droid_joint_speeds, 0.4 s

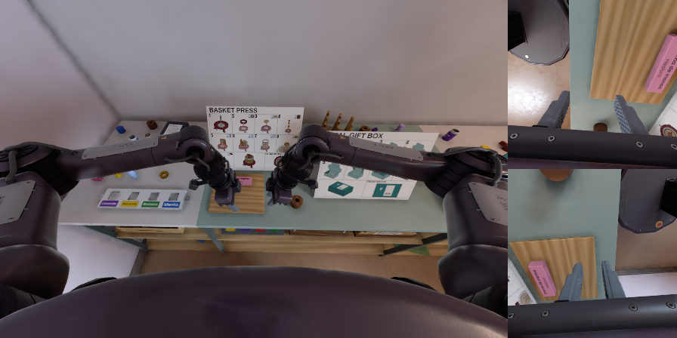R joints 73 40 -88 113 -73 -10 69, 397 -60 138, 0 25 -97, -100 0 0, 26. L joints 75 41 -90 113 -71 -9 69, 395 65 136, -1 -25 -97, 100 0 0, 62. Torso joints 798. Base. Head 0 54. Camera 129 2 699, 58 0 -81, 0 -100 0

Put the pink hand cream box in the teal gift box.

[0.00, 0.00, 0.00, 0.00, 0.00, 0.00, 0.00, 0.77, 0.00, 0.00, 0.00, 0.00, 0.00, 0.00, 0.00, 0.44, 0.000, 0.002, 0.085, 0.000, 0.00, 0.00]
